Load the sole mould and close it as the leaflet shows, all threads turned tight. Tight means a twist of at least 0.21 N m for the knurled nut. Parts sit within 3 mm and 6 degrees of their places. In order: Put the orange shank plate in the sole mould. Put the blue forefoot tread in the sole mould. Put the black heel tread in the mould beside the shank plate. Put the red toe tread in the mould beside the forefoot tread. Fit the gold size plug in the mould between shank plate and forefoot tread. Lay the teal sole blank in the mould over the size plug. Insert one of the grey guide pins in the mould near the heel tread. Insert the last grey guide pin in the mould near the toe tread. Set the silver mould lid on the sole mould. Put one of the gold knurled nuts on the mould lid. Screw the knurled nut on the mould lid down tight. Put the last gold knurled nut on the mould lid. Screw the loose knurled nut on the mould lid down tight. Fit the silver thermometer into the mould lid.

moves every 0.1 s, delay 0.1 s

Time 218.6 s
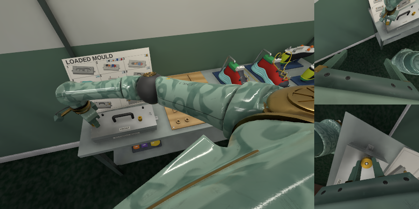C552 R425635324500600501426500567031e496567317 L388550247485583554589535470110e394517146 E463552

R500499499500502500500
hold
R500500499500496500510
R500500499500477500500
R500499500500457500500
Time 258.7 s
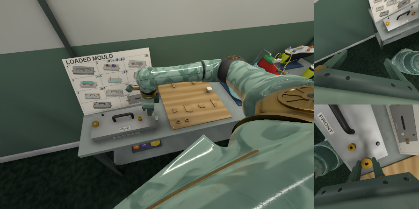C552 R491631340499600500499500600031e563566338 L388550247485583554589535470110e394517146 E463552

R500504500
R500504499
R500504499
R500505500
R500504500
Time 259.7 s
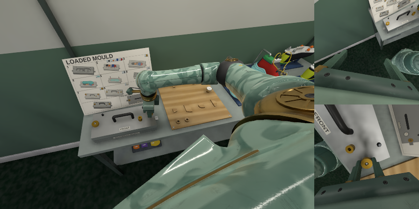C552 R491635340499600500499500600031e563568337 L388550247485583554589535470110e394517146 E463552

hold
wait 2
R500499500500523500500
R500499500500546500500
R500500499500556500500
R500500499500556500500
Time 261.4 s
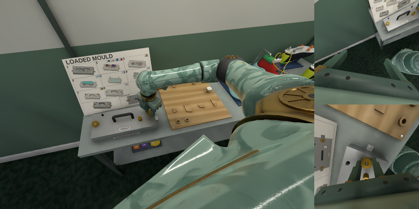C552 R491635340500600501569500427031e562566338 L388550247485583554589536470110e394517146 E463552

R498499499500541501500
R498499499500527501500
R498499499500521501500
R498499499500519501500
R498499500500518501500
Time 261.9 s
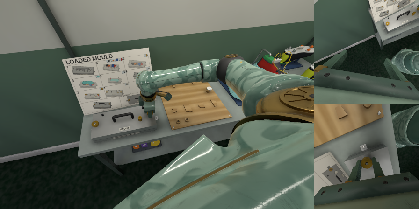C552 R491635340500600501503501400031e562565339 L388550247485583554589536470110e393517146 E463552

R499499500500521501500
R499499500500534500500
R500500499500548500500
R500500499500555500500
R500500499500557500500
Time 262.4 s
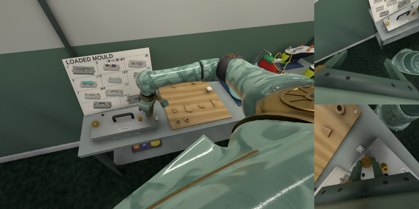C552 R490635340500600501453500412029e562565339 L388550247485583554589535470110e394517146 E463552

R500500499500557501500
R500500498500557501500
R500500498500557501500
R499500498499557501500
R499500498499557501500
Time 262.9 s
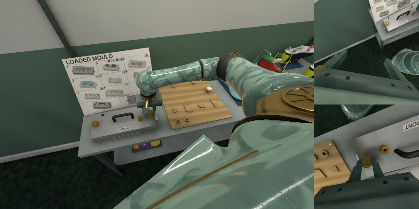C552 R491635340500600501400500507029e561564339 L388550247485583554589535470110e394517146 E463552

R499500498500553501500
R499500498500534501500
R498500498500513501500
hold
hold
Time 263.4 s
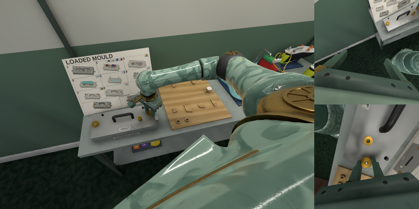C552 R491635340501600501423500563029e561563340 L388550247485583554589536470110e393517146 E463552

R500499500500500500500
hold
hold
hold
R500499500500500500500
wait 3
R500499500500496501512
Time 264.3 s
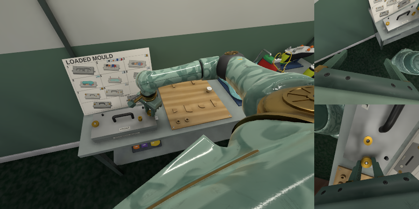C552 R491635340501600501423500564029e561563340 L388550247485583554589536470110e394517146 E463552

R499500499500477501500
R499500498500456500500
R499500498500446500500
R500500499500445500500
R500500500500444500500
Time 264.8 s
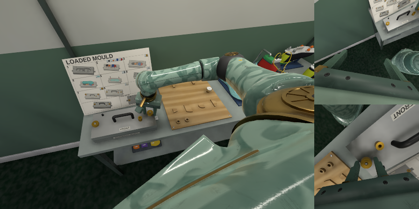C552 R491635340499600501400499507041e562564339 L388550247485583554589535470110e394517146 E463552

R500500500500444499500
R500500500500444499500
R500500500500444500500
R501500500500444500500
R501499500501444500500
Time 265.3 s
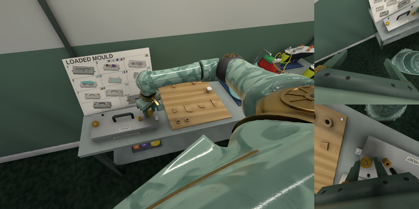C552 R491635340500600500451500413041e562565339 L388550247485583554589535470110e394517146 E463552

R500499500501444500500
R500500500500444500500
R500500499500444500500
R500500499500444500500
R500500500501444500500
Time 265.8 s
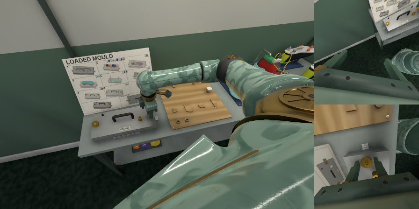C552 R491635340499600500539501408041e562566338 L388550247485583554589535470110e394517146 E463552

R500499500501444500500
R500499500501444499500
R501500500500444499500
R501500500500444500500
R500500500500444500500
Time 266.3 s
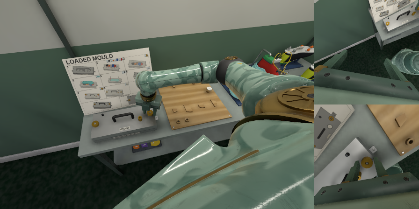C552 R491635340500600500600500496041e562567338 L388550247485583554589535470110e394517146 E463552

R500500499500444500500
R500499499500444500500
R500499500500444500500
R500500500501444500500
R500500500501444500500
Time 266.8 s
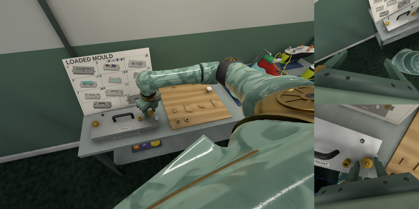C552 R491635340500600500564500577041e562568338 L388550247485583554589535470110e394517146 E463552

R501499500500444500500
R501499500500444500500
R500500500500448500500
R500500500500467500500
R500500500500487500500
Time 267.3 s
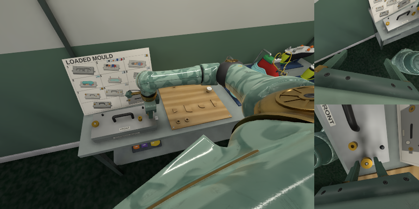C552 R491635340500600501473499596041e563569337 L388550247485583554589535470110e394517146 E463552

hold
hold
R500500500500523500460
R500500500500546500500
R500499500500556500500
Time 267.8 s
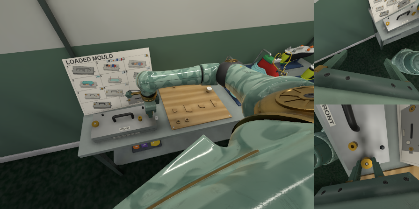C552 R491635340500600500489499599030e563569337 L388550247485583554589536470110e394517146 E463552

R500499500500556500500
R500499499500555500500
R500499499500556500500
R500499499500556501500
R500499499500556501500
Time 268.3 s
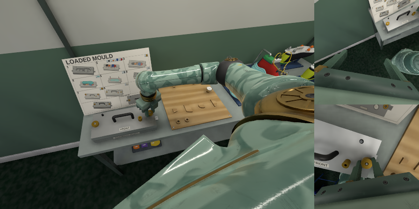C552 R491635340500600501579500561029e562568337 L388550247485583554589535470110e394517146 E463552

R500499499500555500500
R500499499500556501500
R499499499500556501500
R499499499499553501500
R499499499500541501500
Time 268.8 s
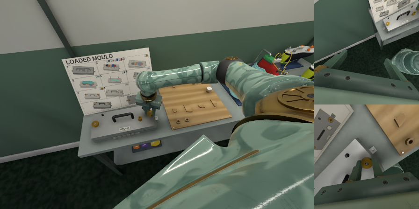C552 R491635340500600501590500456029e562567338 L388550247485583554589536470110e393517146 E463552

R499499499500527501500
R499499499500520501500
R499499499500519501500
R499499499500518501500
R499499499500521501500
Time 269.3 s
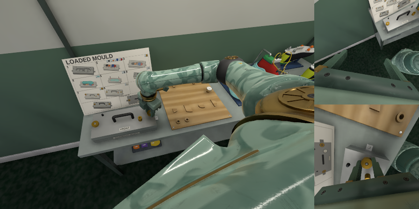C552 R491635340500600501564500423029e562566338 L388550247485583554589536470110e394517146 E463552

R499499499500534501500
R499499499500547501500
R498499499500554501500
R498499499500556501500
R498499500500556501500
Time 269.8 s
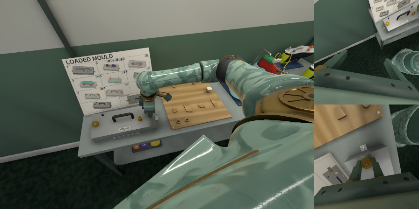C552 R491635340501600501498501400029e562566338 L388550247485583554589536470110e393517146 E463552

R498499500500556501500
R498500500500556501500
R499500500500556501500
R499500500500556501500
R499500500501556501500
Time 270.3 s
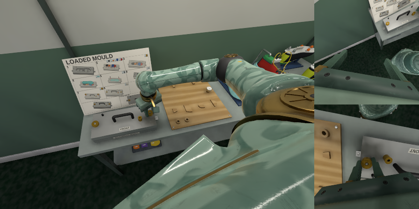C552 R491635340501600500409501459029e562565339 L388550247485583554589536470110e394517146 E463552

R499500500501556501500
R499500501500556501500
R499500501500556501500
R499500501500553501500
R499500500500533501500
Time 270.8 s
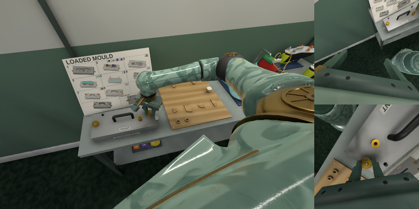C552 R491635340500600500417500555029e561564339 L388550247485583555589536470110e394517146 E463552

R500499500501512501500
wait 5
R499499500
hold
hold
R500499500500478500512
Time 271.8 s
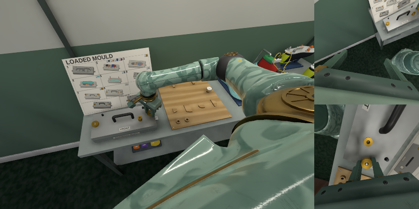C552 R491635340500600500423500564029e561564339 L388550247485583554589536470110e394517146 E463552

R500499500500455500500
R500499500501444500500
R500500500501444500500
R500500500500445500500
R500500499500445500500
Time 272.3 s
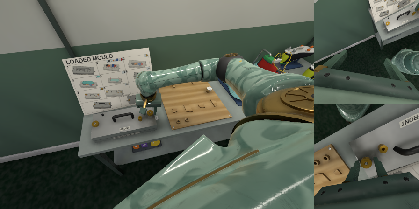C552 R491635340500600501403500477041e562565339 L388550247485583554589535470110e394517146 E463552

R500500499500444500500
R500499500500444500500
R500499500500444500500
R501500500500444500500
R501500500501444499500
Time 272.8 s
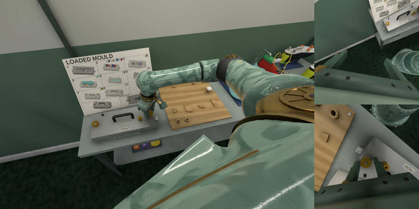C552 R490635340499600500469500405041e562566338 L388550247485583554589535470110e394517146 E463552

R501500500501445499500
R500500499500445500500
R500500500500444500500
R500499500500444500500
R500499500500444500500
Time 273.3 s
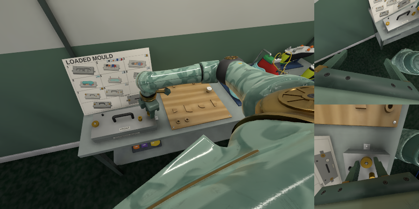C552 R491635340500600500565500424041e562567338 L388550247485583554589535470110e394517146 E463552

R500500500501445500500
R500500500501444500500
R500500499500444500500
R500499500500444500500
R500499500500444500500
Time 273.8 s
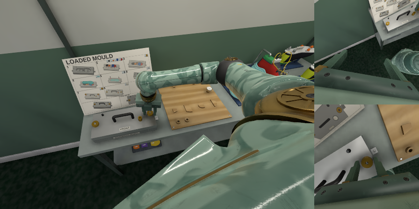C552 R490635340500600500599500516041e562568338 L388550247485583554589535470110e394517146 E463552

R501499500501444500500
R501500500501444500500
R500500500500445500500
R500500500500444500500
R500500500500444500500
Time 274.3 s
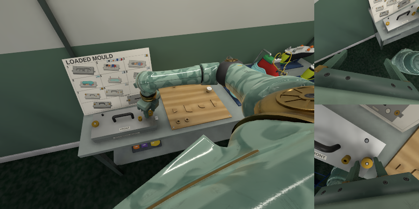C552 R490635340500600500538500592041e562569337 L388550247485583554589535470110e394517146 E463552

R501500500501444500500
R500499499501448500500
R500499500500467500500
R500500500
R500500500500498500500
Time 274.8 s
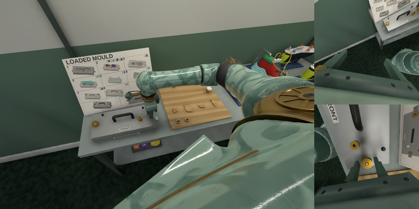C552 R490635340499600500470499595041e563569337 L388550247485583554589535470110e394517146 E463552

hold
R500499500500504500460
R501500500500523500500
R501500500500543500500
R501500499500554500500
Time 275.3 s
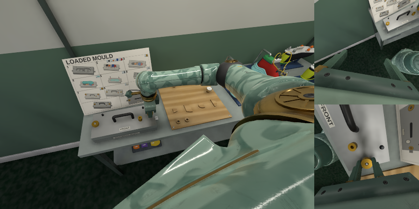C552 R490635340499600501490499600029e563569337 L388550247485583554589535470110e394517146 E463552

R501500499500556500500
R500500499500556500500
R500500499500555500500
R500500498499556501500
R500500498499557501500
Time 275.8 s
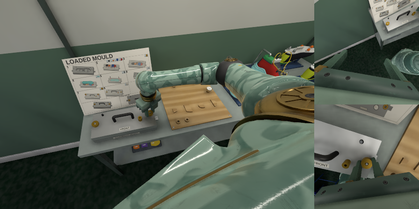C552 R491635340500600501585500552029e562568337 L388550247485583554589535470110e394517146 E463552

R500500498500556501500
R500500498499556501500
R499500498499556501500
R499500498499556501500
R499500498499555501500
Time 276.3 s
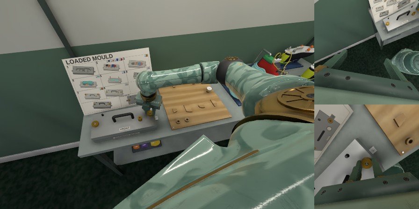C552 R491635340500600501593500463029e562567338 L388550247485583554589536470110e393517146 E463552

R498500498500555501500
R498500498500556501500
R498500498500556501500
R498500498500556501500
R498500499500556502500
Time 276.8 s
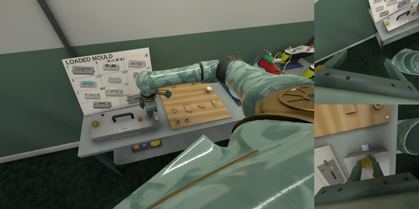C552 R491635340501600501518501402029e562566338 L388550247485583554589536470110e393517146 E463552

R497500499500556502500
R497500499500556501500
R497500500500556501500
R498500500500555501500
R498500500500556501500
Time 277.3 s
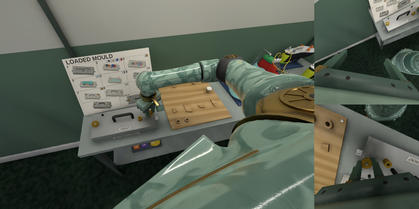C552 R491635340501600500419501441029e562565339 L388550247485583555589536470110e393517146 E463552

R498500500500556501500
R498500501500555501500
R498500501501556501500
R499500501501556501500
R499500501501552501500
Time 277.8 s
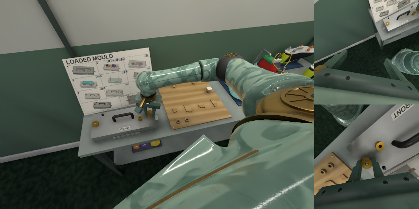C552 R491635340501600500404500528029e561565339 L388550247485583555589536470110e394517146 E463552

R499500501500534501500
hold
hold
hold
R500500500501477501512
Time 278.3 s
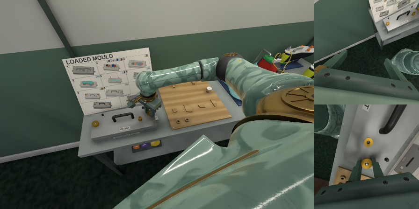C552 R491635340500600500423500564029e561564339 L388550247485583555589536470110e394517146 E463552

R500500500501455501500
R500500500500445500500
R500500500500444500500
R500500500500444500500
R500500500500444500500
